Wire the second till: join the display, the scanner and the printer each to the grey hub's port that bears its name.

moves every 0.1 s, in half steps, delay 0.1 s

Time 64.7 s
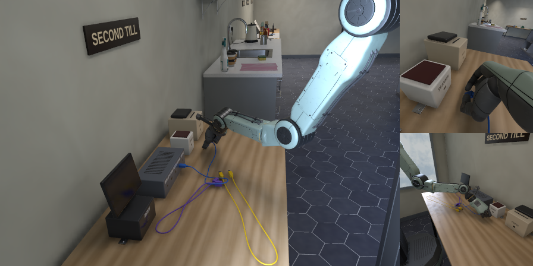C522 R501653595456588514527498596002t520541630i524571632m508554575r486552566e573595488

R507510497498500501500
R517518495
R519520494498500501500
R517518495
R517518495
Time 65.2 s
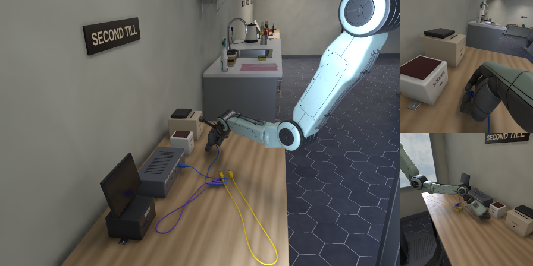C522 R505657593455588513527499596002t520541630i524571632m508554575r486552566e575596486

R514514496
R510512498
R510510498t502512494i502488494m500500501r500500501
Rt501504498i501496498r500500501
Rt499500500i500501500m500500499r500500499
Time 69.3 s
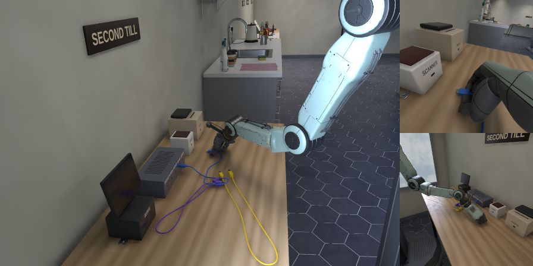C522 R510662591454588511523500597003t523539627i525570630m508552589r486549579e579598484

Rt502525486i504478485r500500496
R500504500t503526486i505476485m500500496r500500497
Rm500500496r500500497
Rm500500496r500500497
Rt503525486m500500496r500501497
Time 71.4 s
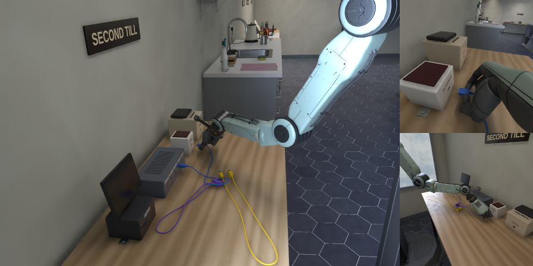C522 R497655595450585516532501595004t522539628i525570630m508554575r486552567e571593489

R486498502500504511500
R484498503
R482498504
R486500504
R490500502
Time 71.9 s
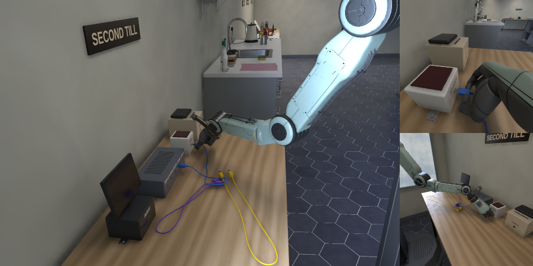C522 R493655596447583517534502594004t522539628i525570630m508554575r486552567e569592490

R494500501
R496502502
R496502502
R496502502t502510496
R494502502t503512495i502488494
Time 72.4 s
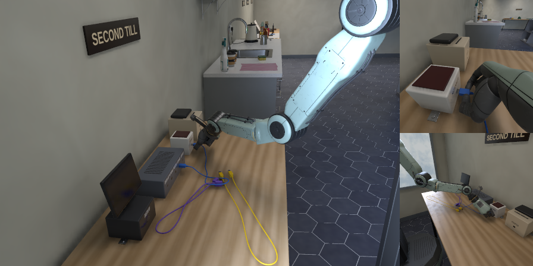C522 R492655597447583517534502594004t522539628i525570630m508554575r486552567e568591491

R494500502502498499500t503514494i502486493
R494498501t503516492i503485491
R492498501t504518491i504483490
Rt504520490i503481488
hold
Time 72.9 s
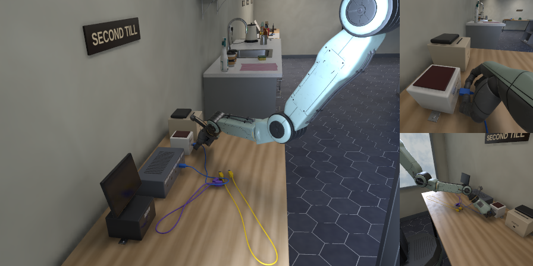C522 R491655597447583517533501594003t521540627i524570630m508554575r486552567e568591491

hold
hold
hold
Rt505524487i504477485
R491498500500502500500t506525486i505476484
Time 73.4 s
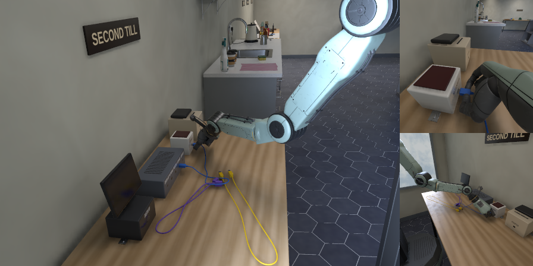C522 R491655597447583517533501594003t522540628i525570631m508554575r486552567e568591491

R487498501497504499500t506527485i505475483
R485498500496504500500
R483498501
R481498502497502499500
R482496504497504499500
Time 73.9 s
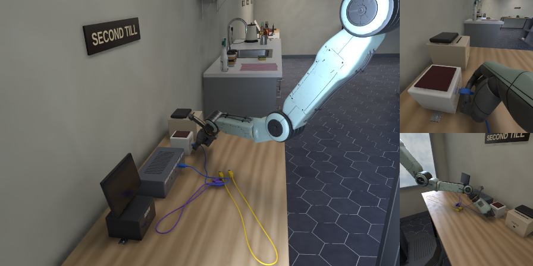C522 R490655597448584517536504593003t521541627i524570631m508554575r486552567e566590493

hold
R484496503
hold
hold
R486498502499500498500
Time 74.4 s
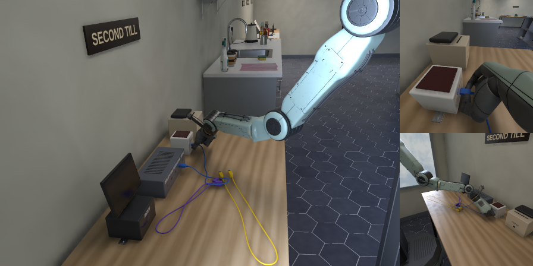C522 R489655597448584517537505593002t520541627i524570631m508554575r486552567e565589493

R486496502498500496500
R483496501497500497500
R483496501497502497500
R481496502
R481496502499500498500
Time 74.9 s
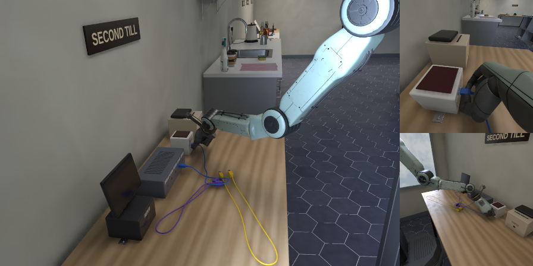C522 R489655597450585515539506592002t520541627i524570631m508554575r486552567e563587494

R481496502t506525486
hold
hold
R481496502
hold
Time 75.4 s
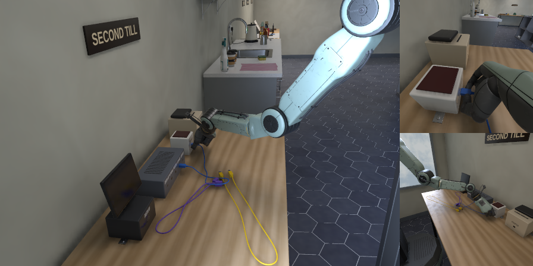C522 R489655597450586515539507592002t519541627i524570631m508554575r486552567e563587495

R485498500
R491498500
R496500500
R497500499t505520490i505479488
Rt501507497i501492496
R497500497t500499500i500499500
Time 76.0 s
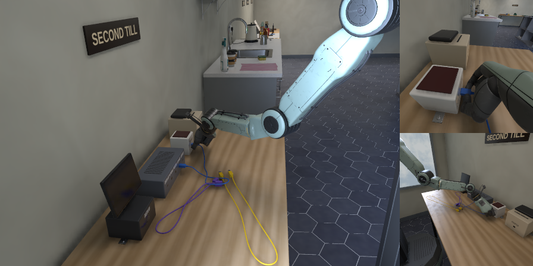C522 R489655597450585515539506592003t519541627i524570631m508554575r486552567e563588494

Ri500501500
Rt500499500
Rt501499500i500501500
Rt501497500i500502500
R499502498t500495500i499504499
Rt500496500
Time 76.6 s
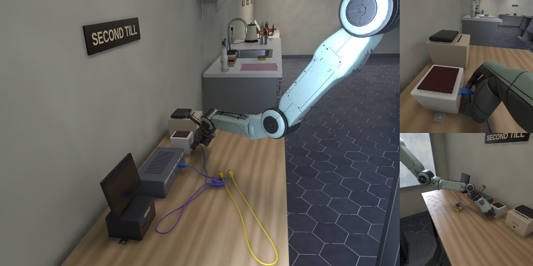C522 R489655597450585515539506592007t520538627i524574631m508554575r486552567e563588494

Rt500499500
R500496500t501501500i500501500m500499505r500498504
R504478498t502501501m500498509r500497507
R510460498m500499510r500497509
R527454493t502500501m500499508r500498508
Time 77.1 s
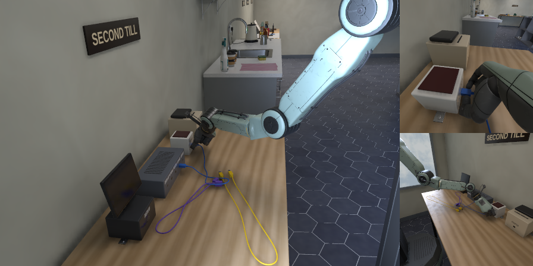C522 R490652596450586515539506592010t521536628i523577631m508552581r486549572e565589493

R545458483498502501500m500500506
R553472455497510497500r500500503
R550488430495518493500
R545498413492522492500
R540500406492524491500r500500501
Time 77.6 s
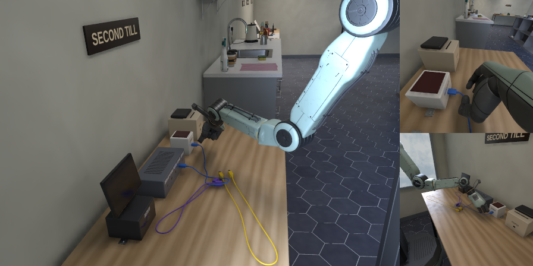C522 R502644585454587517548508588009t522536629i523577631m508552589r486548579e574598479

R541502404490526491500
R541502404490526491500t500499500
R540502406490526491500
R540502406488526492500
R539504404486526493500
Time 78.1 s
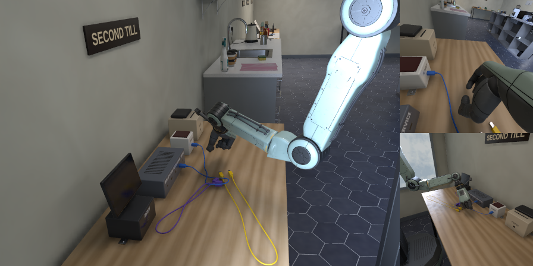C522 R514644558465592520568510572010t522535629i523577631m508552589r486548580e581603466

R540508406486526493500
R539514409488526492500
R537520414489524494500
R531520430489518496500
R523516447490514498500
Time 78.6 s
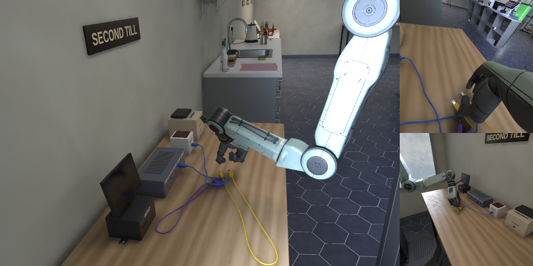C522 R525647533474595517584513553010t522535629i523577631m508552589r486548580e588605457

R513512466493510499500
R509508481497506497500
hold
hold
R500500500
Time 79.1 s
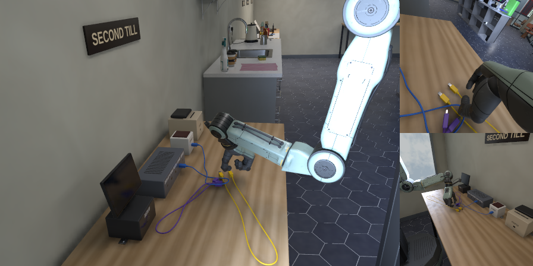C522 R528649527477596515587513547010t522535629i523577631m508552589r486548580e589606456

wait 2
R499502507499504503500t500501500
R497506514497510503500
R494508522498516505500
R495514528498518505500
R494522535498520505500
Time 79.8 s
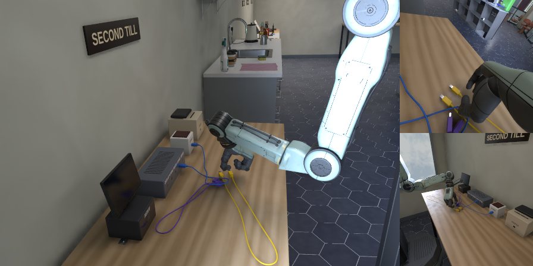C522 R527651530475596516591517539009t522536629i523577631m508552589r486548580e586605460

R494530535498520505500
R495530524498512505500
R499528507
R502522499
R501516497
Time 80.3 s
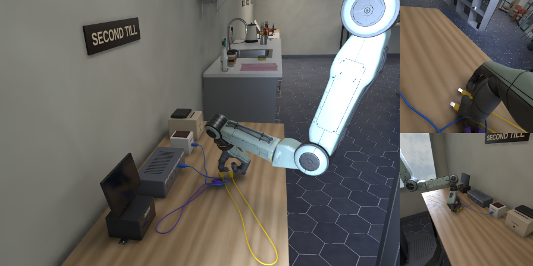C522 R526659537474595517594521528009t522536629i523577631m508552589r486548580e582604463

hold
R500502500
Rt500501500i500498500
Rt500504500i500495500
hold
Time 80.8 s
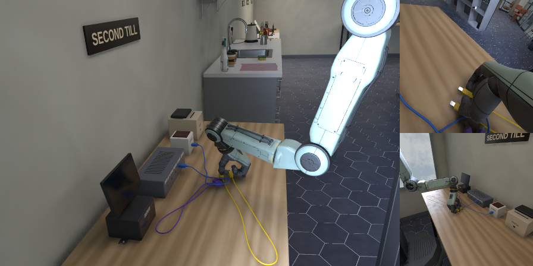C522 R526660536473595517594521528008t522537629i524575631m508552589r486548580e583604463

R500500500i501495500
Rt500502500i501495500
Ri501495500
Rt501501498i501496497r500500499
Rt502512493i503487492m500500497r500501497
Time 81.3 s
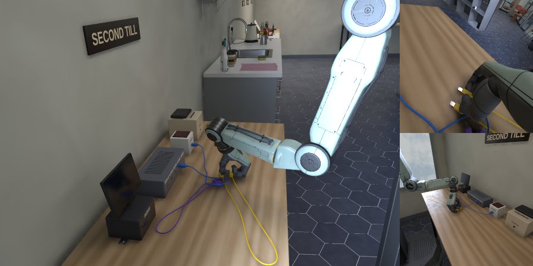C522 R526660536473595517594521528003t522539629i525570631m508552589r486548580e583604463

Rt503522487i504479485m500500496r500500496
Rt503524486i504478485
R501498502t503525487i503476484m500500496r500500497
R504486509t504525486i504475483m500500496r500500497
R510474522m500500496r500500497
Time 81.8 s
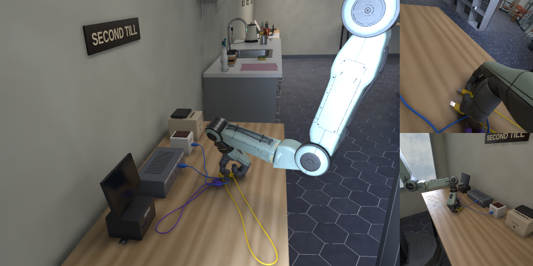C522 R526659537474595517594521528000t521542628i525569631m508552583r486549574e583604463

R518480547500502500500m500500496r500501497
R527492571m500500496r500501497
R526498585500498500500
R519500588502494499500i505475481m500501497r500501497
R512500588502492499500
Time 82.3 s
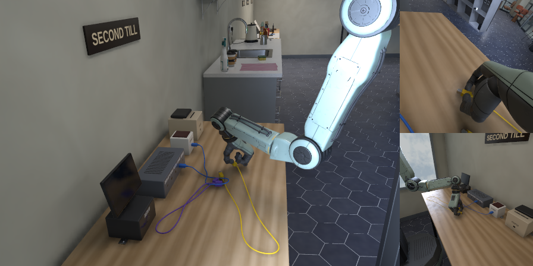C522 R532656556473595517593521529000t521542628i525569631m508552578r486550570e579602472

R508500588502490499500
R499500583502488499500m500501499r500501498
R490502578502488499500
R484502574502488499500
R480502570500488500500
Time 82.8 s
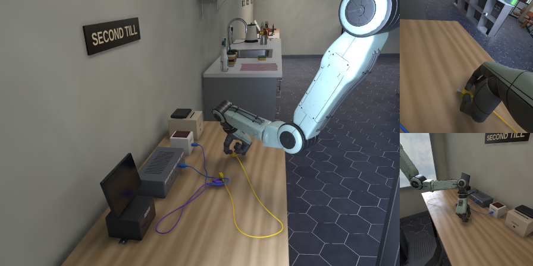C522 R531657579472595514590521539001t521542628i525569631m508554576r486551567e573595487

R481506561500490500500
R483510547503492501500
R491512524503494501500
R496514506t505519490i504480487
Rt501507497i501492496
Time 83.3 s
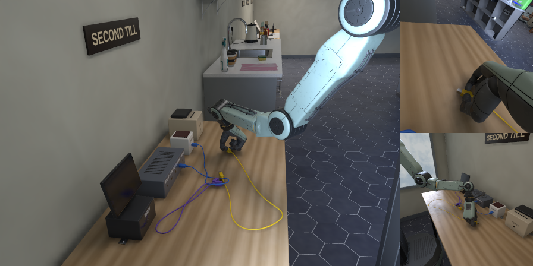C522 R528660590471595512587521545001t521542628i525569631m508554576r486551567e569589495

Rt500499500i501500500
Ri501501500
Rt500499500
Rt500499500i499502500
Rt500497500i499503500
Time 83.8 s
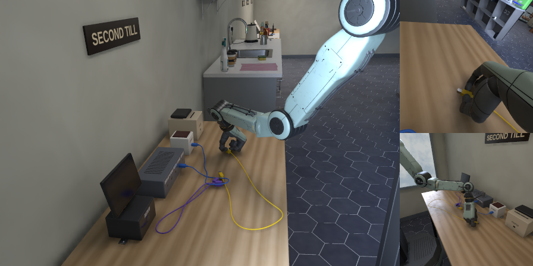C522 R528660590471595512587521545004t521540628i525570632m508554576r486551567e569590495

Rt500494500i498508499m500499504r500499504
Rt501494500i499506499m500500507r500498507
Rt501498501m500500507r500497508
R500500500t501501501m500500507r500498507
Ri500499500m500499506r500499505
